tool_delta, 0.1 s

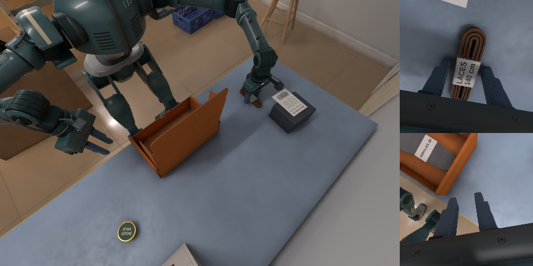R -285 537 249, 43 90 -3, -6 -1 -100, 26. L 218 683 548, 0 100 1, -79 1 -61, 49. Base. Camera 1476, -1 88 48, 100 1 0

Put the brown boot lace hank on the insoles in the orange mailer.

L500500500500500500497 B500500500
